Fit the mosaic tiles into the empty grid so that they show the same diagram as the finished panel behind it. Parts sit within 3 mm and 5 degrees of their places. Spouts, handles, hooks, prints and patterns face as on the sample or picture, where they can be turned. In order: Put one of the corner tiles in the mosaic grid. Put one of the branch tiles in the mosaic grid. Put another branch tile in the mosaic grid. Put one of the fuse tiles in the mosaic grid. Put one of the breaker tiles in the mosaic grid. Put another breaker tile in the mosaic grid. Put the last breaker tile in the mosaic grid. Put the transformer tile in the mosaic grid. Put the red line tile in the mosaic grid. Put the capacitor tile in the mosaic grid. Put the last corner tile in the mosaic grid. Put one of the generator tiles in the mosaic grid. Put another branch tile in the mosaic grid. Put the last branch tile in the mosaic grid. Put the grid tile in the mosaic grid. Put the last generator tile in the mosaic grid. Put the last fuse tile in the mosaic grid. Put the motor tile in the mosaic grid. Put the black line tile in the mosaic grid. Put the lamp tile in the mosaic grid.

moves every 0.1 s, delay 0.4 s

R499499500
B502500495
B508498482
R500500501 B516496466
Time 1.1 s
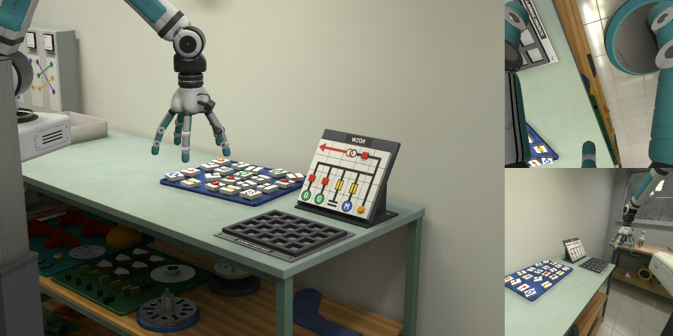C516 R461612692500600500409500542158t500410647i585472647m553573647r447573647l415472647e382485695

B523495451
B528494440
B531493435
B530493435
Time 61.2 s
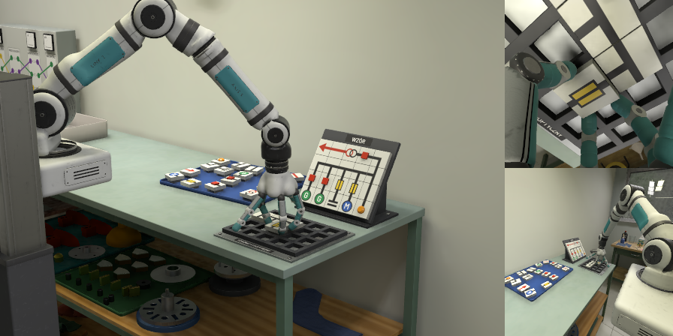C516 R513669712503600504571501429049t500467647i617462625m519526647r481526646l383462625e439535710

Rm500500501r500500499
Rm501500500r500500499
Rt500499500m501501500r499501500
Rt500497500m502502500r498503500
Rt500494499i499500501m505505499r495506500l501500501
Ri497501503r496505500l503501503
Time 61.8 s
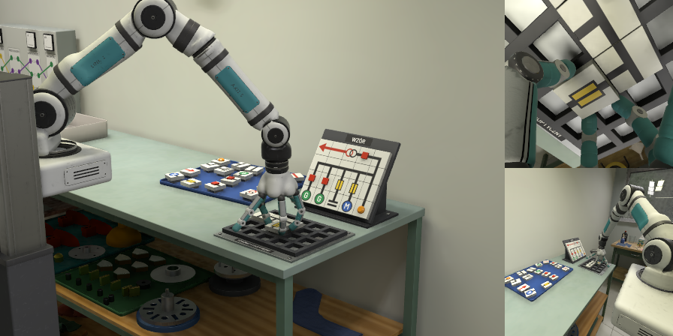C516 R513669712503600504571501429052t500465647i617462625m519528647r481527647l383462625e439535710

Ri497501503m502503499r498502500
Rt500499500i498501502m501501500l503501503
Rt500501500
hold
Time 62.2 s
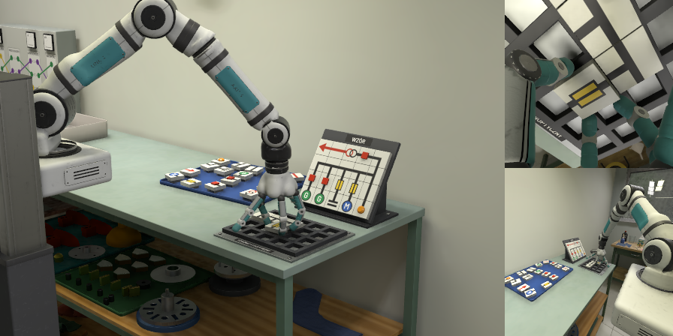C516 R513670712503600504571501429058t500462647i617462625m521530647r479530646l383462625e439535710

Ri502499498
hold
R499497500t500501500i501499498m499499500r501499500
R499487499t500505500m497497500r503496500
R498478499t500508500m495494500r504493500
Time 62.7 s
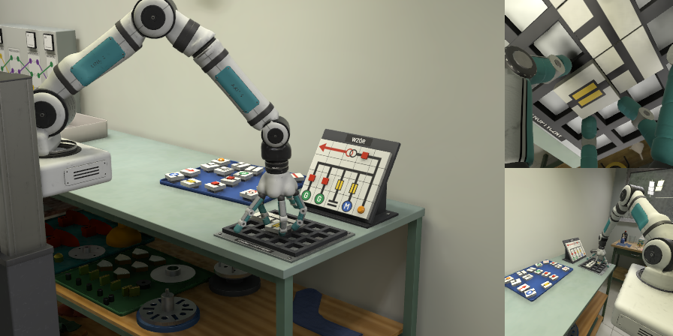C516 R513669712503600504571501429064t500460646i611464631m524532646r477533646l387463629e439535710

R499483501498500502500t500510500m494492500r506491500
R499494503496500503500t500511500m493491500r506491500
R500500503497500502500t500510500m493491500r507491500
Rt500504499i504499497m498497499r502497499l501500501
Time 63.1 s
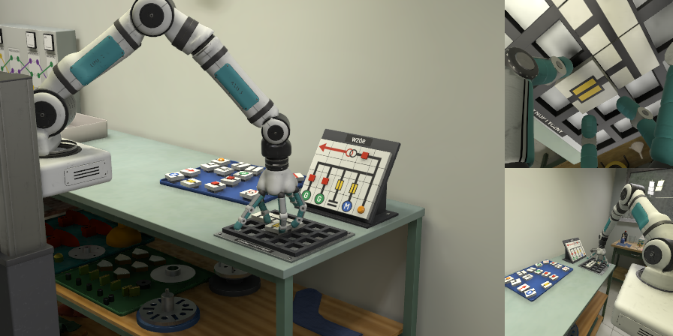C516 R513666712503600504571501429059t500463646i610464632m522531646r478530646l387463629e438534710

R499501499t500513494i502500499m493490495r508490495l504501504
Rt500502500i504499496m499498500r501498500l501500500
R499501500t500502499i502499498m499498499r501498499
R499501500t500510495i499500500m494492495r506491495l501500501
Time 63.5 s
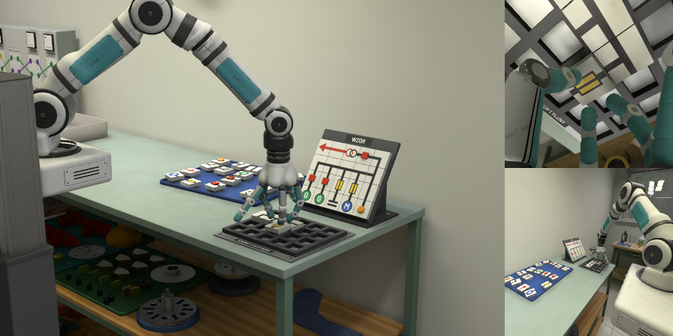C516 R513664713500600501571500429034t500476646i609465633m515521647r485520647l387463629e437532711

R499502500t500498502i502499498m500501502r499501502l497499497
R499503500t500502499i501500499m498498499r502498499l497499497
R499506500t500492505i504499496m504505504r496506504l496499496
R499508500m502503502
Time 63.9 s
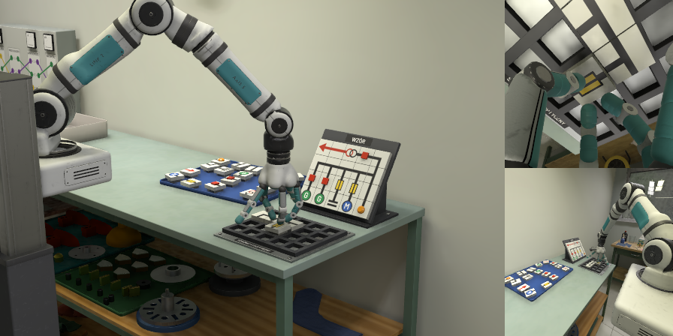C516 R513664713500600501571500429024t500481644i611464631m512517645r488516645l391464633e438533711

R499512500
R498516500i502499498m502502502
R498514500t500496502m502502502r498504502
Rt500495502m502503502r497504502
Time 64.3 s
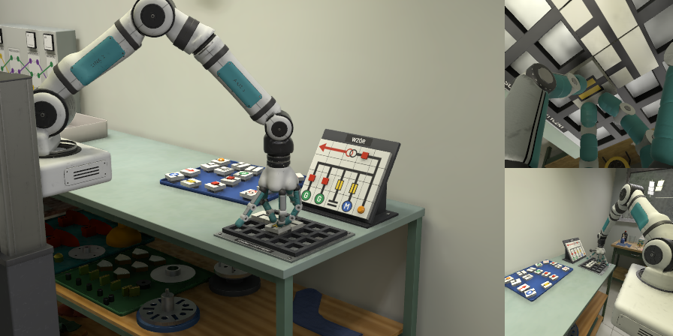C516 R513667713500600501571500429021t500481645i609465632m511516645r489515645l391464632e439534711

Rt500494502i504499496m503503502
Rt500494503r497505503
R498511500t500491503m505506503r495508503
R498504500t500486503m508510503r492512503
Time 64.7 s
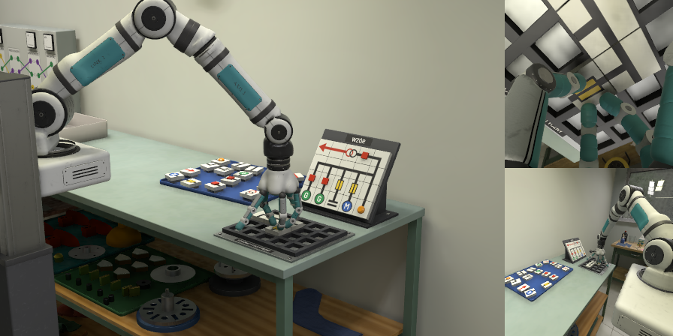C516 R514668713501600501571500429022t500481645i609465633m511516645r489515645l391464632e440535711

R497494501t500481503m511514503r489516503
R496478508t500478502m513518502r487519502
R494465517499499500500t500488500m509513500r491513500
R489469532t500498499m503504499r497503499
R486481545500498500500t500503499m499499499r501498499
R485491551501497500500
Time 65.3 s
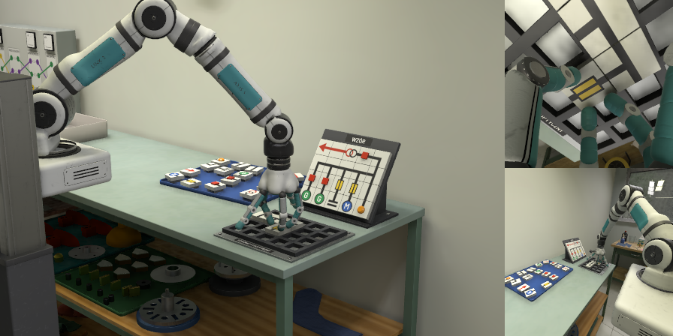C516 R513668713500600501571500429043t500469647i610465632m517523647r483524647l391464632e439535711

R485496552501497500500t500502500r502498500
R485498552500497500500m499499500
R484499552500497500500
R484500552501497500500
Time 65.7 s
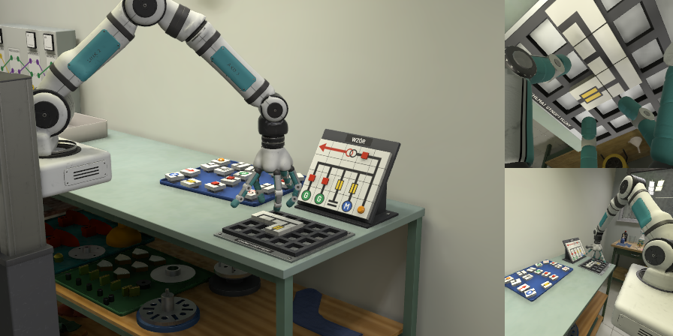C516 R510656726500600500572500431065t500460647i610465632m524533647r476533647l390464632e432528717

R485499551501496500500
R485499551500496500500
R485499551500497500500
R485500552501497500500
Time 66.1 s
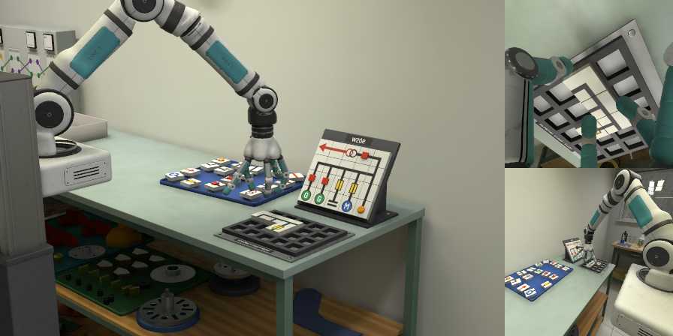C516 R503655749500600500575499434061t500462647i610465632m523531647r477531647l390464632e429526727

R485499551501496500500
R486499551501496500500
R485499551501497500500
R485499551500497500500
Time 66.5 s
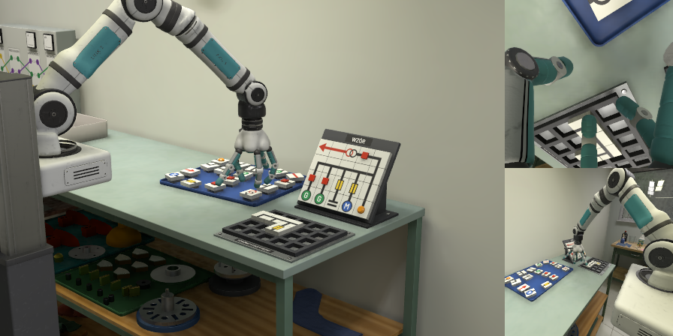C516 R497655772500600499579499438061t500462647i610465632m523531647r478531647l390464632e426527737

R485499551500497501500
R486501551501497500500
R486504550501497500500
R487512546
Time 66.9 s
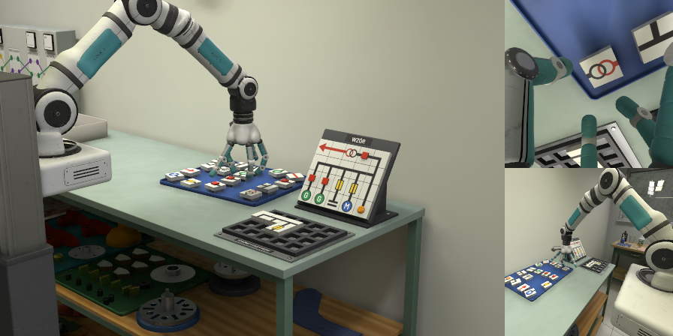C516 R490655795501600500582499442061t500462647i610465632m523531647r478531647l390464632e424531747

R489520539501498500500
R493522522
R498517506
R500509498
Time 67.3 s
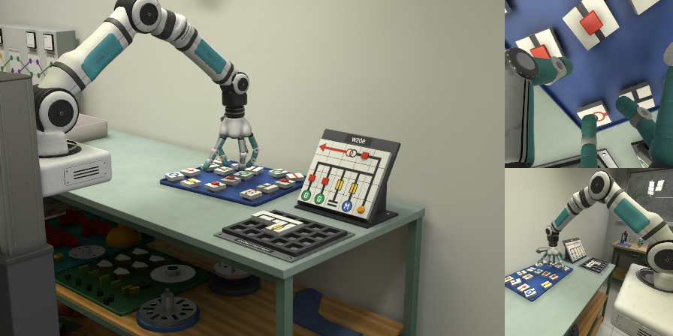C516 R484656818500600499584500446061t500462647i610465632m523531647r478531647l390464632e422538759

hold
hold
hold
hold
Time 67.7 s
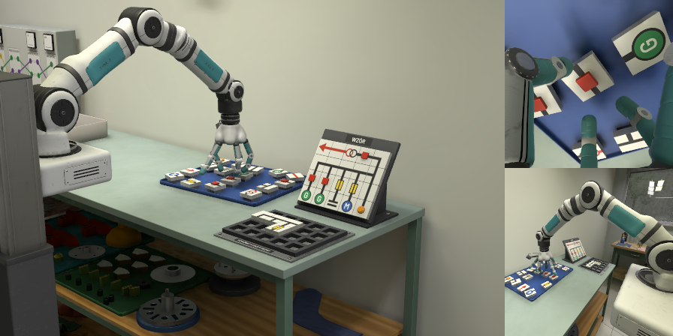C516 R481665829500600500585500448061t500462647i610465632m523531647r478531647l390464632e423546766

hold
R501499497
hold
R501499498
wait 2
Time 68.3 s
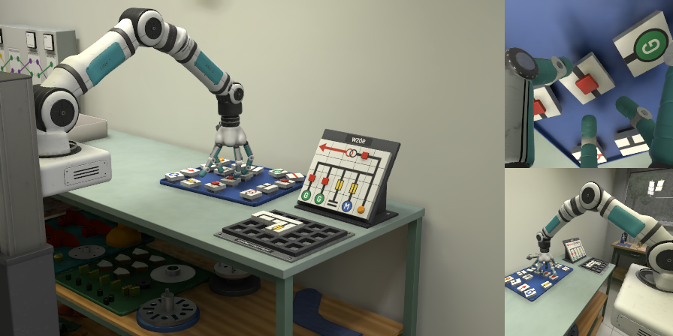C516 R481666829500600500585500448061t500462647i610465632m523531647r478531647l390464632e423546766

R499505499500501500500
R498510499
R499512499
R500510498
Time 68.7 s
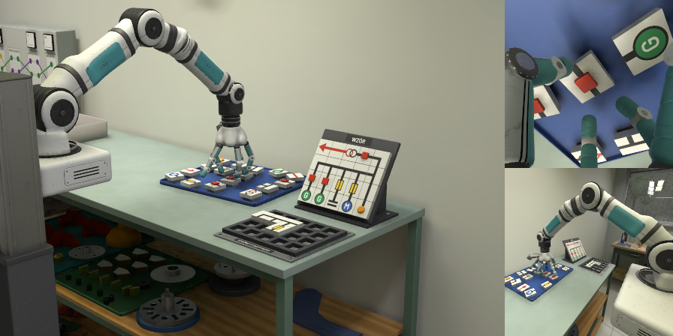C516 R481666828500600500585500448061t500462647i610465632m523531647r478531647l390464632e423546766

R500507498
R500503499
hold
R500499499
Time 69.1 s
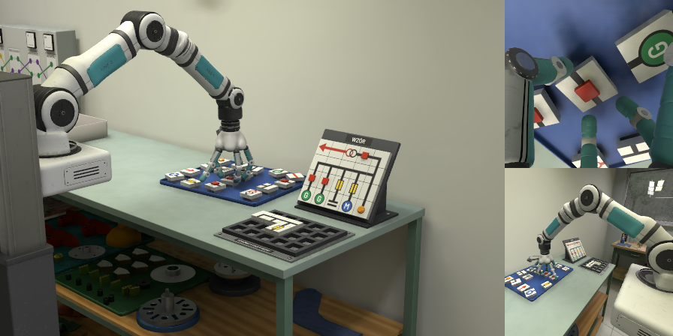C516 R481670828500600500585500447061t500462647i610465632m523531647r478531647l390464632e424548767

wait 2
Rt500506500i506498494m497495500r503495500l494498494
hold
Rm497496500
Ri505498494l495498494
Rt500503500i505498494m497497500r502496500l495498494
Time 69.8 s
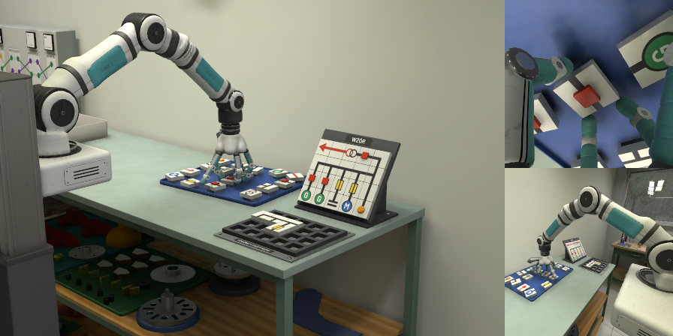C516 R481672828500600500585500447061t500462647i610465632m523531647r478531647l390464632e424550767

Rt500504499i505498494m497496499r503495499
Rt500505499i505498494m496495499r504494499l495499494
Rt500506498m497494498r504494498
Rt500507497r504494497
Rt500508496i505499495m498494497
hold
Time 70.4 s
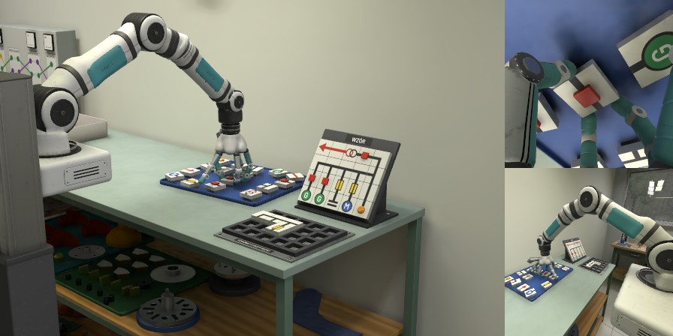C516 R481672828500600500585500447050t500466647i614463628m519527647r481527647l386463628e424550767

hold
R500492498
R500482497
R501469493500499500500
R502461485500497500500
R506463471500494500500
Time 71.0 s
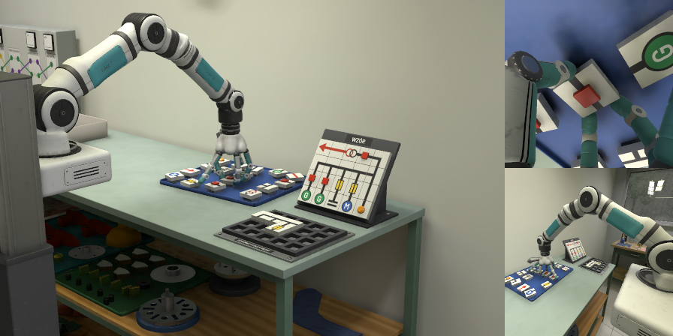C516 R481672828500600500585500447049t500466646i618462624m519526646r482526647l385463627e424550767

R509473459500490500500
R510485453500486500500
R510493452501483499500
R509497454500482499500
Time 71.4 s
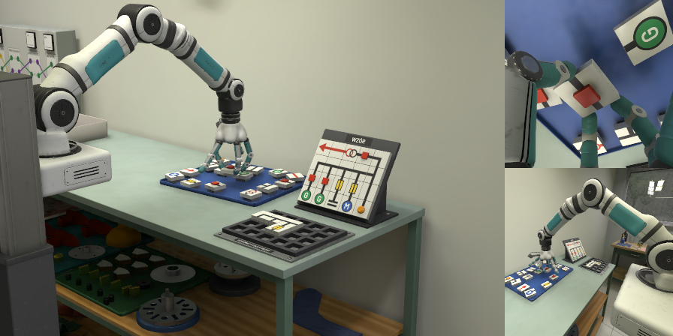C516 R481660826500600500586500449049t500466646i619462623m519526646r482526646l385463627e422542763

R509498455500482499500
R509500456500483499500
R509500456500483499500
R509499457500482499500
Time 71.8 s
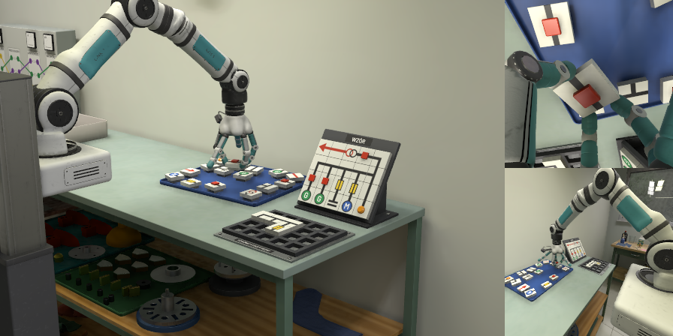C516 R486653807501600501594499467049t500466646i619462623m519526646r482526646l385463627e421531752

R509499457500482499500
R509499456499482499500
R508499456499482499500
R508499457500483499500
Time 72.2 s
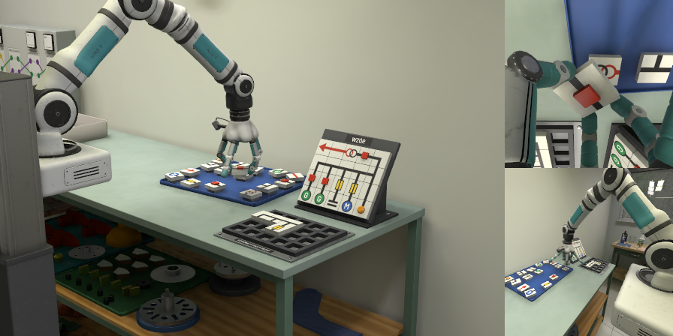C516 R490653788502600502600498493049t500466646i619462623m519526646r482526646l385463627e422526743

R509499457500483499500
R509499456500482499500
R508499456499482498500
R508500456499482498500
